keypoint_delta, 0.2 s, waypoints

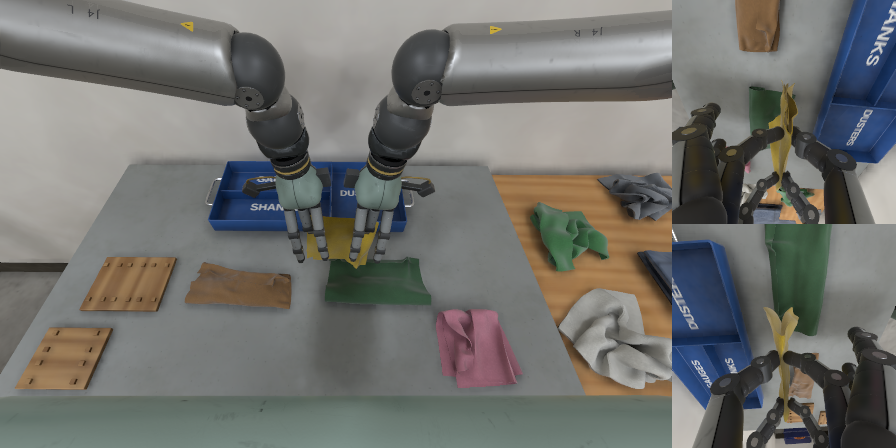R 54 466 336, -15 99 -1, 1 -1 -100, 0, tips 0 -11 143, 23 78 145, 0 6 143, -23 77 145. L -45 465 337, 16 99 -1, -1 2 100, 0, tips 0 11 144, 23 -78 145, 0 -7 144, -23 -77 145. Base. Head 0 54. Camera 664, 0 82 58, 100 0 0

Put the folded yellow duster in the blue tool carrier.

R500500500500500496499500505t500511495i500500500m500485493r500501500 L499500500501500496501500505t500487494i500500500m500515493r500500500 B532466500 E499500
